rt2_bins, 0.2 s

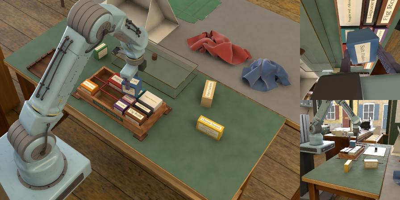R 536 -21 141, 0 -1 -100, -98 -19 0, 54. Base. Camera -266 -661 1219, 53 37 -76, 60 -80 3

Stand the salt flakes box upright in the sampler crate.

0 134 164 126 128 128 115 96 128 128 128
